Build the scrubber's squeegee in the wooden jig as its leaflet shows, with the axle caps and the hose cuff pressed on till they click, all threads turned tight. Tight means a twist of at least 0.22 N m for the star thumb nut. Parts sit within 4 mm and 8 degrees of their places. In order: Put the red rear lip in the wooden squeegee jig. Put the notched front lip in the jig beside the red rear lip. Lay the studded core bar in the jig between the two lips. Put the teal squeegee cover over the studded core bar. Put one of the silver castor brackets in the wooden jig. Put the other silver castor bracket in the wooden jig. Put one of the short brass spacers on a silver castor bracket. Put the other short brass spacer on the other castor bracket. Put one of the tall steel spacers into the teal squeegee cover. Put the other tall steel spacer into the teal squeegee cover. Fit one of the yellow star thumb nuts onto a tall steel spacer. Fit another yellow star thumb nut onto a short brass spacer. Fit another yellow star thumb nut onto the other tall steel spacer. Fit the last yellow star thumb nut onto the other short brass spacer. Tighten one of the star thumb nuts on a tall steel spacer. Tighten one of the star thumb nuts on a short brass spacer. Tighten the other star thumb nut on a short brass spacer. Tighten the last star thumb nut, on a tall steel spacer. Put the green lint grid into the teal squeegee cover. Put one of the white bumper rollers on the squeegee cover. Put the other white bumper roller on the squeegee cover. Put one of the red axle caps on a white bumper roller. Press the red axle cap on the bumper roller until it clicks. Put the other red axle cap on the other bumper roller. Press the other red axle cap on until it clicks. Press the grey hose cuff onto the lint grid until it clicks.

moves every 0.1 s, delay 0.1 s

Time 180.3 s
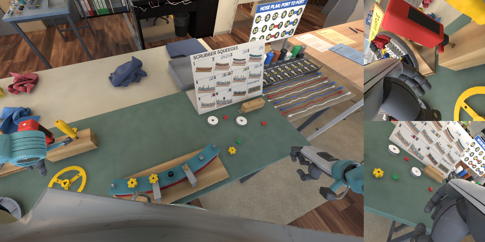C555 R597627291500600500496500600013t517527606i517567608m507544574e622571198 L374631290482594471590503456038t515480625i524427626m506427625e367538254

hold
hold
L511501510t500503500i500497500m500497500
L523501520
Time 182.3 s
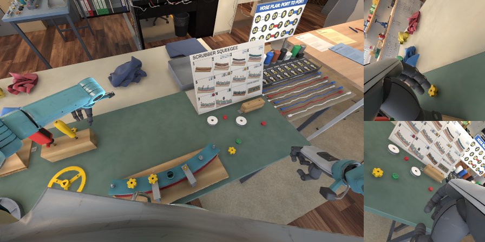C555 R597626291500600500496500600013t517527606i517567608m507544574e622571198 L384640348482594470589503455044t515483625i524424626m506424625e391573284

L457515492
L468511494
L482506496
hold
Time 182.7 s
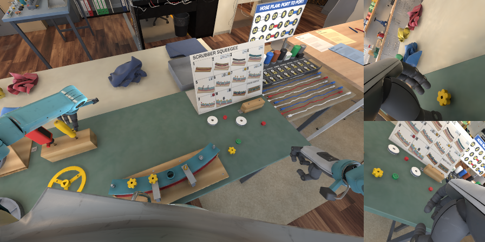C555 R597626291500600500496500600013t517527606i517567608m507544574e622571198 L368646345482594470589503455044t515483625i524424626m506424625e388572281

L499500500
hold
L500501500499499501500
L499507501496499502500
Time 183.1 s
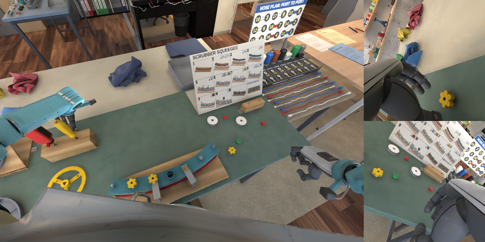C555 R597626291500600500496500600013t517527606i517567608m507544574e622571198 L368646345482594470589503455044t515483625i524424626m506424625e388572281

L498513502493499504500
L499517502494499503500
L499519501
L499518500
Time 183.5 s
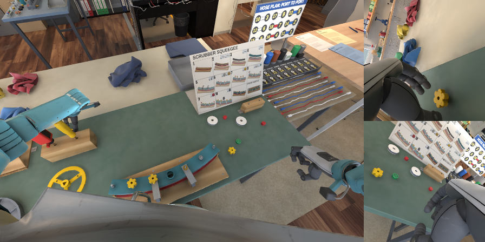C555 R597626291500600500496500600013t517527606i517567608m507544574e622571198 L367653345479591463590503456044t515483625i524424626m506424625e396576286

L500517499
L500510500
hold
L500500500
